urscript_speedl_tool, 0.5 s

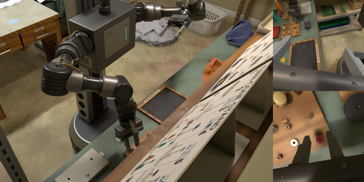R 20 924 645, 19 94 -27, -80 -1 -60, 33. L 190 672 1146, -58 48 -66, -55 36 75, 110. Base. Camera 980, 3 68 73, 100 -4 0

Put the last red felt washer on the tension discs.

speedl(in_tool([-0.013, 0.001, 0.029, -0.01, 0.00, 0.02]), a=5) # right
rq_move(178) # right
speedl(in_tool([0.000, 0.000, 0.000, 0.00, 0.00, 0.00]), a=5) # left
rq_move(0) # left
set_base([0.000, 0.000, 0.000])
